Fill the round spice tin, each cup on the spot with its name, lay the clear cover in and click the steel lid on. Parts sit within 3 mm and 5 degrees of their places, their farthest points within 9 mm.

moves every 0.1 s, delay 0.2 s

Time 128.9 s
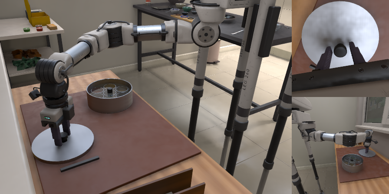C529 R434629413500600500521500598045e466567498

R500500500500500500460
R500500500500500500460
hold
R500500500500500500470
hold
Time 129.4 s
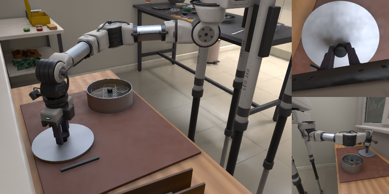C529 R434629413500600500521500598030e466567498

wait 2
R500491500
R500480501
R502464504
R505455510
R510455522
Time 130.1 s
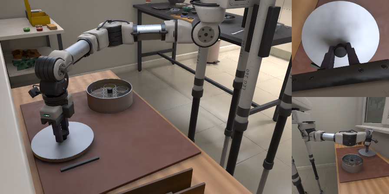C529 R434626413500600500521500598029e466565498

R515464535
R519478545
R521490551
R522497553
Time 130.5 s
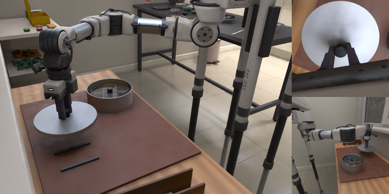C529 R438609421500600500521500598029e467557507

R523499553e517505553
R523500553
R523501554
R522501554
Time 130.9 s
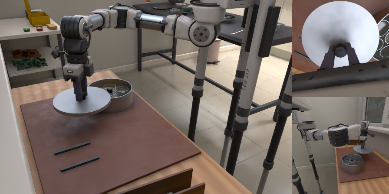C529 R447606442500600499521501598029e472556529

R522501553
R522502551
R521505548
R516509536
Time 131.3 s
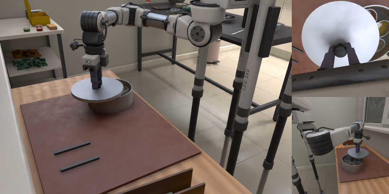C529 R457606464500600500521501598029e484558550

R510511523
R504508510
R501503503
hold
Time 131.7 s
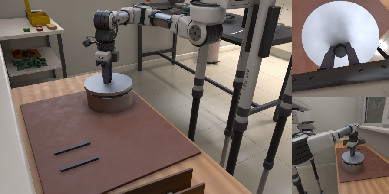C529 R464609479500600500521500598029e496561564

hold
R500502500
R500505499
R500506499
R500506500
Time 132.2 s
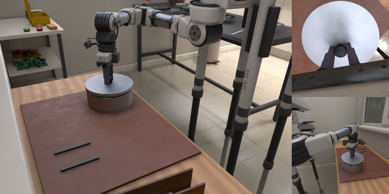C529 R464611480500600500521500598029e497561564

R500506500
R500505500
R500503500
hold
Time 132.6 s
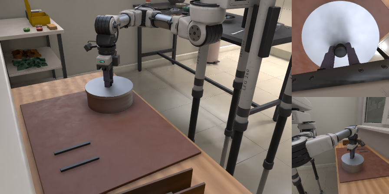C529 R464613480500600500521500598029e497563564

hold
hold
R500503500
R500506500
R500509500
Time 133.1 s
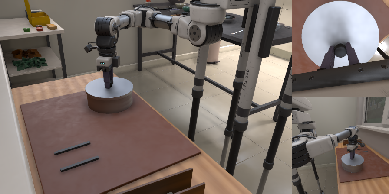C529 R464614480500600500521500598029e497563564

R500513500
R500513500
hold
hold
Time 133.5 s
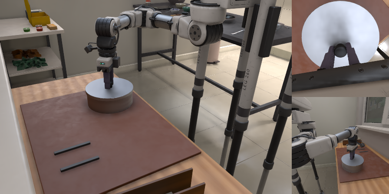C529 R464615480500600500521500598029e497563564

R500509500
R500505500
R500501500
R500498500
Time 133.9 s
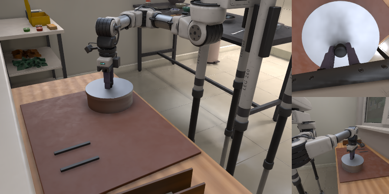C529 R464615480499600499521501598029e497563564

hold
hold
R500499500500500500500
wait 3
R500500500500500500516
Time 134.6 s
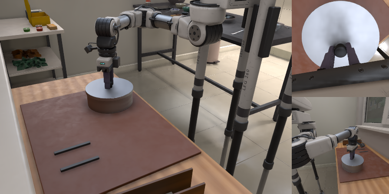C529 R464615480500600499521501598029e497563565

hold
hold
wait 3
R500499500
R500492500
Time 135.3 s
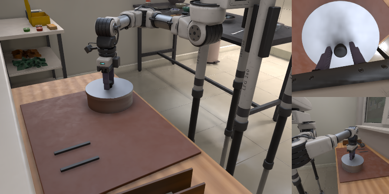C529 R464615480500600499521501598045e497563565

R500483500
R500470500
R502459500
R506453501e504461498
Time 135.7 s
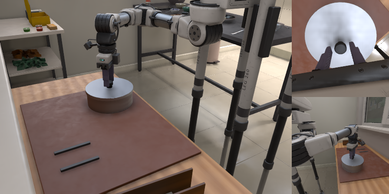C529 R464610480500600499521501598045e497561564

R510455502e509458501
R511464502501500500500
R510476502
R506488501
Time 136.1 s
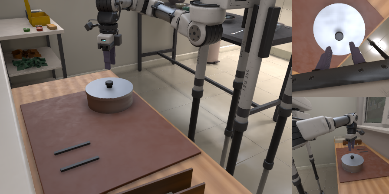C529 R467592481500600500521501598045e499548564

hold
hold
hold
hold
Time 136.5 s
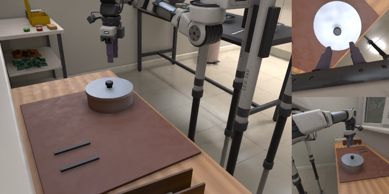C529 R469587481500600500521500598045e500544564

hold
hold
hold
hold
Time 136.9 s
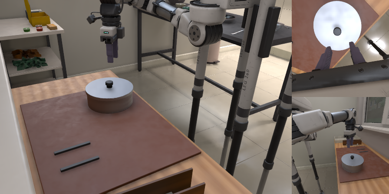C529 R469587481500600500521500598045e500544564

hold
hold
hold
hold
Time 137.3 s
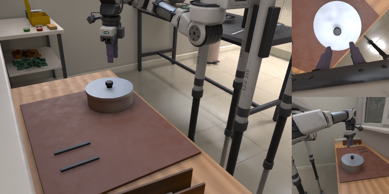C529 R469587481500600500521500598045e500544564

done
